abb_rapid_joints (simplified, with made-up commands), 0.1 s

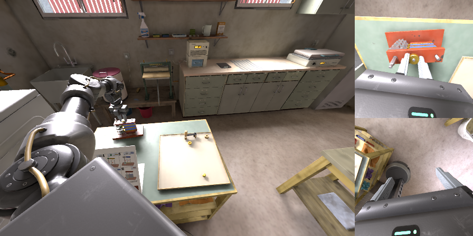R joints -26 135 18 109 -61 32 135, 449 -468 1202, 0 0 -100, 0 -100 0, 110. L joints 90 64 -128 44 -62 27 -74, 431 744 945, 0 0 -100, 50 -87 0, 24. Torso joints 840. Base. Head 35 41. Camera 119 48 1543, 61 43 -66, 57 -82 0
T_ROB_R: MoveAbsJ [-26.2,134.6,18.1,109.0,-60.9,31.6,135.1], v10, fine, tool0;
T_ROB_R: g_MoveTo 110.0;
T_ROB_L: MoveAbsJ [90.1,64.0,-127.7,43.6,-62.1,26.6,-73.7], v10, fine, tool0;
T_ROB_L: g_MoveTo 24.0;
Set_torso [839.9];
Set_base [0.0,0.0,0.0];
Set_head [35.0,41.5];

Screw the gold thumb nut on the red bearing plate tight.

T_ROB_R: MoveAbsJ [-26.4,134.5,18.1,109.0,-60.8,31.4,135.1], v10, fine, tool0;
T_ROB_L: MoveAbsJ [89.7,63.9,-126.8,43.3,-62.6,26.2,-102.2], v40, fine, tool0;
T_ROB_L: g_MoveTo 0.0;
Set_torso [841.4];
